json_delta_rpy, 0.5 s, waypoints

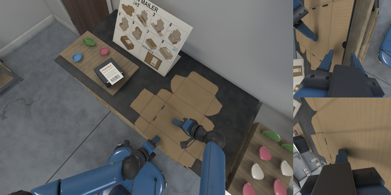R 506 61 18, 4 65 -76, 3 -76 -64, 0. L 352 86 5, 61 -14 -78, -79 -1 -62, 56. Base. Camera 307 146 726, 28 16 -95, 61 -79 5

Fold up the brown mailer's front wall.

{"right": {"position": {"x": -24.2, "y": -0.2, "z": -3.8}, "rotation": {"roll": -0.3, "pitch": 0.3, "yaw": -0.1}}, "left": {"position": {"x": 0.2, "y": 0.2, "z": 0.1}}, "base": {"forward": -0.2, "left": 0.0, "turn_left": 0.0}}
